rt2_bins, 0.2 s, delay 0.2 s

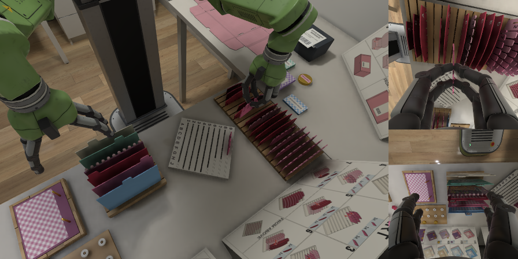R 452 -323 230, 0 0 -100, 0 100 0, 126, tips 18 -74 147, 18 74 147, -18 74 147, -18 -74 147. L 523 162 125, 4 -10 -99, 99 12 2, 0, tips 18 6 145, 18 -6 145, -18 -5 145, -18 6 145. Base. Camera 764 -247 654, -41 31 -86, 56 83 4

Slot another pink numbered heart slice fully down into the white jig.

0 128 128 128 128 128 128 0 128 128 128 128 128 128 128 128 128 128 128 128 137 93 124 127 129 177 255 128 128 128 128 128 128 128 128 128 128 128 128 128 128 128
